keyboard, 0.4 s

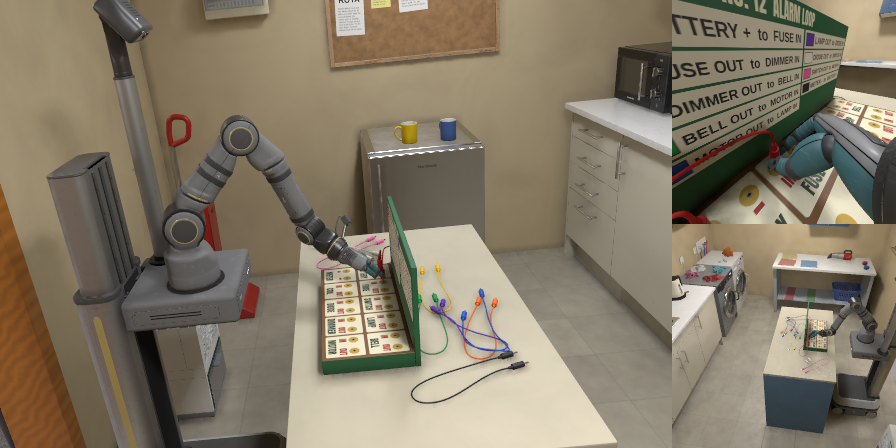R 52 690 1351, 67 70 24, 37 -3 -93, 1, tips 14 30 105, 13 50 105, 5 38 54. Base. Camera 756, -3 37 93, 100 9 0

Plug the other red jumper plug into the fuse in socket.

> f5 w1 x1
